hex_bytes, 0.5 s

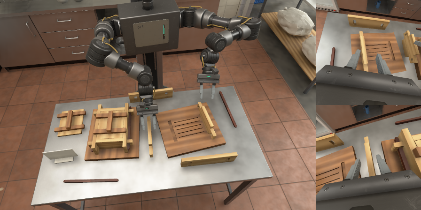R -77 931 547, 7 69 -72, -100 0 -9, 47. L 232 848 682, -6 71 -70, -100 0 8, 47. Base. Camera 1849, -3 80 60, 100 3 0

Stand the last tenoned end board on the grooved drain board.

7827FE909800800800939800800800800800800938800800800
